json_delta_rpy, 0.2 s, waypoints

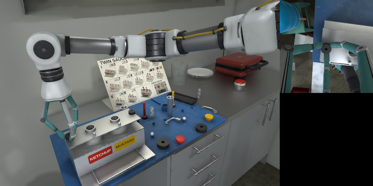R 630 -282 151, 0 0 -100, -99 -16 0, 20, tips 0 -16 199, 14 8 199, -14 9 199. Base. Camera 381 203 525, 1 -90 -43, -100 2 -6

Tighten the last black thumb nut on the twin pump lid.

{"arm": {"position": {"x": 0.9, "y": 0.1, "z": 0.5}, "rotation": {"roll": 0.0, "pitch": 0.1, "yaw": -19.0}, "grip": 0.03, "thumb": {"thumb_x": 0.0, "thumb_y": 18.3, "thumb_z": -6.2}, "index": {"index_x": -22.1, "index_y": -14.9, "index_z": -10.0}, "middle": {"middle_x": 20.0, "middle_y": -17.0, "middle_z": -10.0}}}
